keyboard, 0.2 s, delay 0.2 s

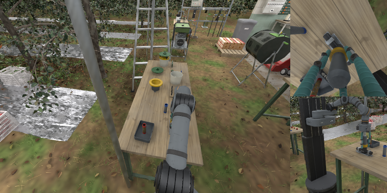R 224 773 595, 0 100 1, 99 0 -11, 57. Base. Camera 848, 0 65 76, 100 0 0

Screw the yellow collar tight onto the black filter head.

> q17 z10
